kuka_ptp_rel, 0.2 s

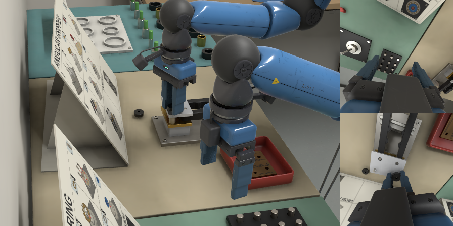R joints -10 18 82 0 -101 163, 541 -137 93, 0 0 -100, -46 89 0, 24. L joints 0 18 95 0 -114 14, 534 217 163, 0 0 -100, 24 -97 0, 94. Torso joints 803. Base. Camera 819 961 770, -20 -83 -52, -98 22 4

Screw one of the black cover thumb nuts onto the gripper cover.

R: PTP_REL {A1 0.00, A2 0.00, A3 -0.01, A4 0.01, A5 0.01, A6 2.54}
R: GRIP(35.1)
